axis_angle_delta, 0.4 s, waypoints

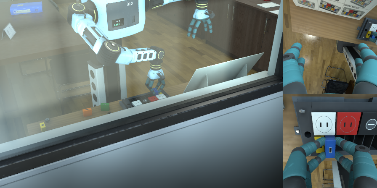R 294 69 63, -1 -3 -100, -18 -98 3, 14, tips 19 -14 130, 19 16 131, -19 15 131, -19 -15 130. L 322 361 337, 0 0 -100, 0 -100 0, 112, tips 19 66 131, 19 -66 131, -19 -66 131, -19 66 131. Base. Camera 1537 -896 966, -71 49 -51, 59 81 -3

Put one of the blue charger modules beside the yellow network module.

right position: 0.0 0.0 0.0; gripper: 2.1; thumb: 0.0 -0.5 0.0; index: 0.0 0.5 0.0; middle: 0.0 0.5 0.0; ring: 0.0 -0.5 0.0
left rotation: 0.33 -0.94 0.01 0.1
base: 0.0 0.0 0.0
